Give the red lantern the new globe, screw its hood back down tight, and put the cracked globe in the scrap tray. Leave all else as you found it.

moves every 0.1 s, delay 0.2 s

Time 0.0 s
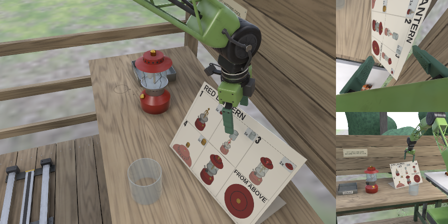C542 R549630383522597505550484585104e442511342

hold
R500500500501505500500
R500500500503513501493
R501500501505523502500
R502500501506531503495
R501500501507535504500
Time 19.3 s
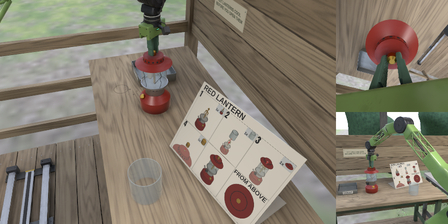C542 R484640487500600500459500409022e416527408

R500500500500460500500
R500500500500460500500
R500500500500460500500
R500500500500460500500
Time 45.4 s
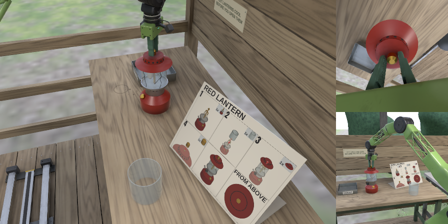C542 R484640487500600500462500408030e416527408

R500500500500500500470
hold
hold
hold
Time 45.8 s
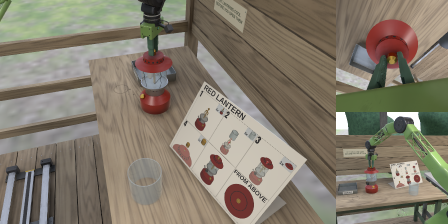C542 R484640487500600500461500408023e416527408

hold
hold
R500500500500492500500
R500500500500476500500
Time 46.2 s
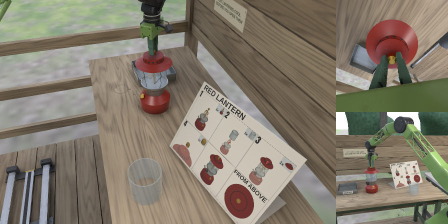C542 R484640487500600500462500408022e416527408

R500500500500465500500
R500500500500462500500
R500500500500461500500
R500500500500461500500
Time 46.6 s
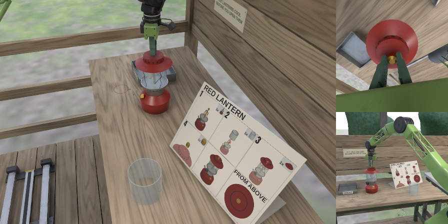C542 R484640487500600500507500400022e416527408

R500500500500461500500
R500500500500461500500
R500500500500461500500
R500500500500461500500
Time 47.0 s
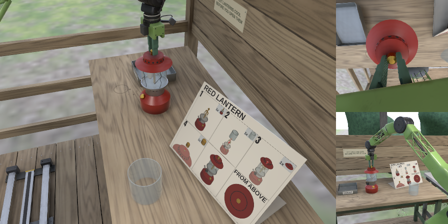C542 R484640487500600500563500422022e416527408

R500500500500461500500
R500500500500461500500
R500500500500461500500
R500500500500461500500
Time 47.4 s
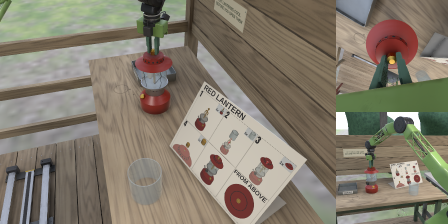C542 R484640487500600500596500472022e416527408

R500500500500461500500
R500500500500461500500
R500500500500461500500
R500500500500463500500
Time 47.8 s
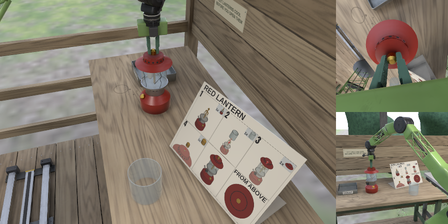C542 R484640487500600500595500531022e416527408

R500499500500476500500
R500498500
R500498500
R500499500500500500500
